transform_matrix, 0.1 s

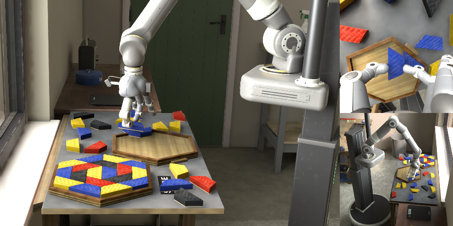R 504 243 918, 0 -5 -100, 6 -100 5, 33, tips 0 -30 158, 30 117 164, 0 26 160, -30 117 164. Base. Camera -270 1809 1465, 36 -89 -28, -92 -39 5
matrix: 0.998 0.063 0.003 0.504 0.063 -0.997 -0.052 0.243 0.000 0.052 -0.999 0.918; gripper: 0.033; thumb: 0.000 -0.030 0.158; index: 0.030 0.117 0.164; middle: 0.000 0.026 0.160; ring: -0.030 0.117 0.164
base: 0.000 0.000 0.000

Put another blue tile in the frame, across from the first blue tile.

matrix: 0.999 0.037 0.001 0.470 0.037 -0.998 -0.052 0.281 -0.001 0.052 -0.999 0.919; gripper: 0.018; thumb: 0.000 -0.029 0.157; index: 0.030 0.119 0.163; middle: 0.000 0.024 0.159; ring: -0.030 0.119 0.163
